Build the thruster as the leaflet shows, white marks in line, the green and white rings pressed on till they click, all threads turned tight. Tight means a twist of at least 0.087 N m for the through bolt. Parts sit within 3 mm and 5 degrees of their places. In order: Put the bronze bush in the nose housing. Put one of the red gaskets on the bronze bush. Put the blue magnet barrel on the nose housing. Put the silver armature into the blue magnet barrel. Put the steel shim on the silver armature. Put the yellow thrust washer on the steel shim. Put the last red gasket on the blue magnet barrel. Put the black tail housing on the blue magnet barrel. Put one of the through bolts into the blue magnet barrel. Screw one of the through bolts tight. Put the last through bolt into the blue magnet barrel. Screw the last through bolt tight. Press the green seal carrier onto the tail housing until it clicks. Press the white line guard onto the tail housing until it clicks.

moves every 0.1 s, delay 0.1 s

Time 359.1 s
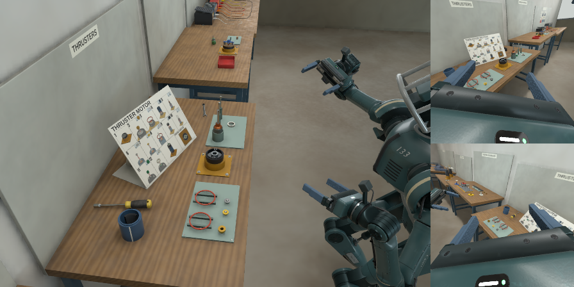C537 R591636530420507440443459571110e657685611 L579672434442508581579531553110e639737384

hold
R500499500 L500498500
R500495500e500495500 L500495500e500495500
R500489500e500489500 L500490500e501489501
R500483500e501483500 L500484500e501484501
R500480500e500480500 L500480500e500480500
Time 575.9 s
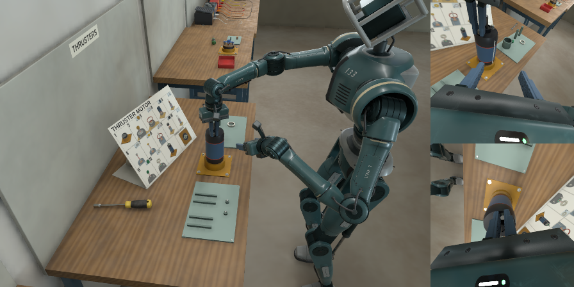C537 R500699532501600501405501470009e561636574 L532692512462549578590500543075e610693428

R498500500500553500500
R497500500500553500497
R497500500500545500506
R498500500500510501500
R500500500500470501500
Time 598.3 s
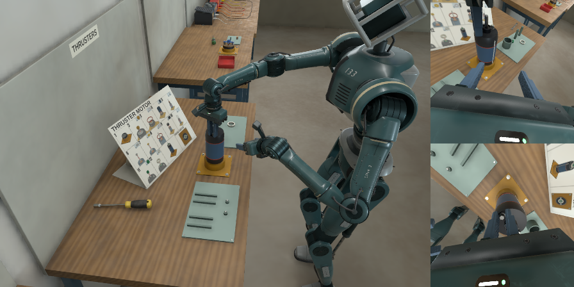C537 R499699532500600500419500559015e561637573 L532692512462549578590500543075e610693428

R502500500500453500500
R502500500500452500500
R502500500500451500500
R501500500500459500493
R500500499500493500500
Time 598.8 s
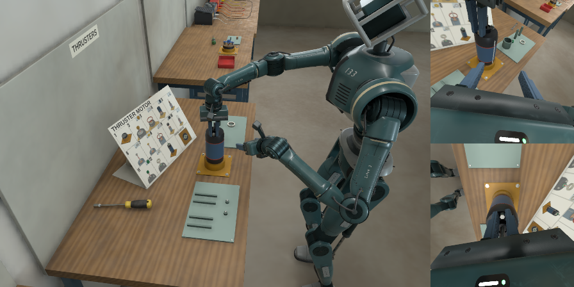C537 R500699532500600501402500481015e561637574 L532692512462549578590500543075e610693428

R499500499500530500500
R498500499500549500497
R498500500500554500496
R497500501500554500500
R497500501500546500510
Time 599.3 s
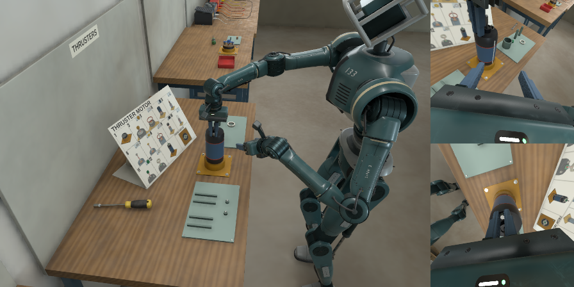C537 R499699531500600501403500525010e561637573 L532692512462549578590500543075e610693428

R499500501500510500505
R500500500500471500500
R502500499500450500500
R502500499500446501500
R502500501499447500500
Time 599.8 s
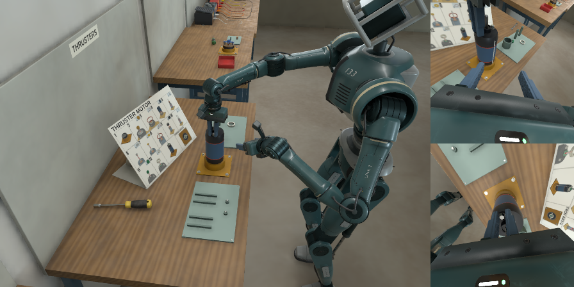C537 R499699531501600501402501522014e561637573 L532692512462549578590500543075e610693428

R502500501500454500493
R500500500500491500500
R499500499500530500500
R498500499500549500500
R497500500500553500496
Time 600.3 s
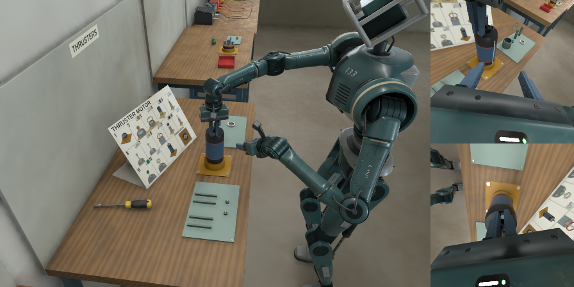C537 R500699532500600500401500486010e561637574 L532692512462549578590500543075e610693428

R497500501500554500500
R497500501500547500510
R499500501500509500505
R501500500500470500500
R502500500500451500500
